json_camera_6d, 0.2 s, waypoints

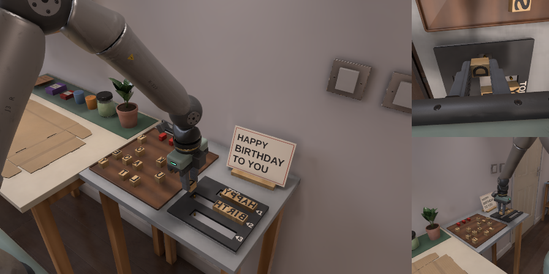R -43 121 851, 2 81 59, 57 -49 65, 25. Base. Camera 645, 2 -83 -56
{"arm": {"position": [-0.043, 0.121, 0.851], "rotation": [-0.819, -0.330, 0.470, 0.574, -0.492, 0.654], "gripper": 0.025}, "base": [0.000, 0.000, 0.000]}

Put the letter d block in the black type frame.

{"arm": {"position": [-0.006, 0.134, 0.838], "rotation": [-0.816, -0.331, 0.473, 0.577, -0.503, 0.644], "gripper": 0.000}, "base": [0.000, 0.000, 0.000]}
